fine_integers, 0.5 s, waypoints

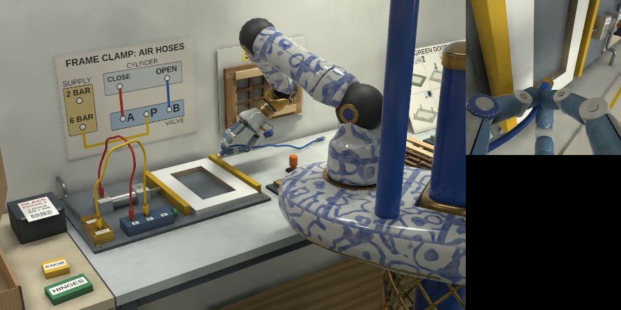R 525 -179 896, 49 60 -64, 65 24 72, 1, tips 0 -10 145, 4 2 144, -9 6 146. Base. Camera -359 1292 1587, 47 -80 -38, -87 -50 -2
52519,-17937,89608,13504,23625,12628,103,0,-1045,14544,376,198,14434,-876,639,14578,0,0,0

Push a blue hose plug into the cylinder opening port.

54757,-10811,91080,9931,25010,9218,0,0,-542,14340,-124,-83,14157,-225,137,14227,0,-1,0
